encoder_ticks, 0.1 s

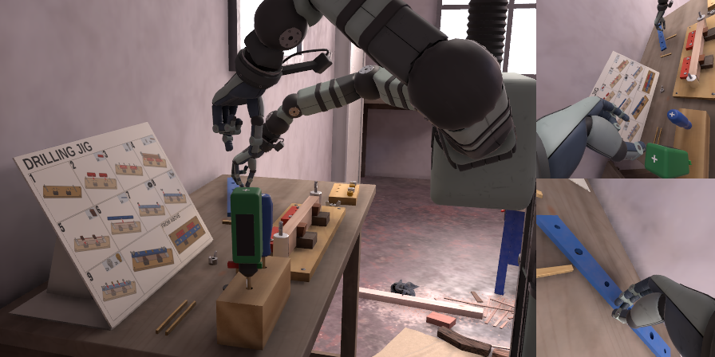R joints 103 47 48 57 26 -23 -80, 641 -397 39, 0 -1 -100, 94 34 0, 3, tips 13 31 105, 20 47 106, 6 47 105, -8 34 56. L joints 160 76 60 115 79 -24 -75, 409 320 284, 0 -1 -100, -86 51 -1, 26, tips 12 -13 104, 13 -66 105, 5 -36 62, -9 -34 55. Torso joints 714. Base. Camera 146 1099 432, 27 -94 -23, -96 -27 0
3217,2578,2599,2701,2343,1787,1135,3,13,31,105,20,47,106,6,47,105,-8,34,56,3868,2907,2729,3357,2951,1770,1200,26,12,-13,104,13,-66,105,5,-36,62,-9,-34,55,714,0,0,2048

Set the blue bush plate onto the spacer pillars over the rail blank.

3198,2535,2601,2636,2338,1754,1146,13,13,25,105,20,53,106,6,53,105,-8,34,56,3868,2907,2729,3356,2950,1770,1199,26,12,-12,105,13,-67,105,5,-36,62,-9,-34,55,714,0,0,2048
